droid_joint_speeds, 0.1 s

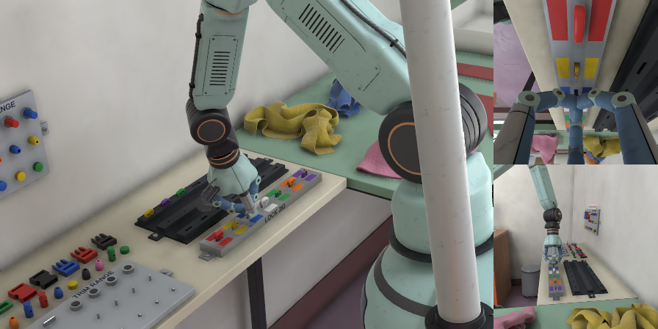R joints 17 36 119 -48 24 74, 355 -210 34, -9 -33 -94, 70 -69 17, 0, tips 0 -5 131, 5 5 132, -6 4 132. Torso joints 277. Base. Camera -176 1067 855, 34 -82 -46, -94 -34 -7

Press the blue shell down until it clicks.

[0.00, 0.01, -0.01, 0.01, 0.00, -0.02, 0.86, 0.000, 0.000, 0.000, 0.000, 0.000, 0.000, 0.000, 0.000, 0.000, 0.000, 0.000, 0.000, 0.00]
